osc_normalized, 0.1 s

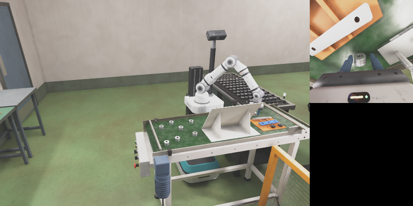R 429 363 23, -21 13 -97, -50 -86 0, 53. Base. Camera 1935 -857 932, -90 17 -41, 20 98 -3

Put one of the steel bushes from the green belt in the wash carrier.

[-0.004, 0.011, 0.000, -0.053, -0.095, 0.000, 0.04, 0.000, 0.000, 0.000]
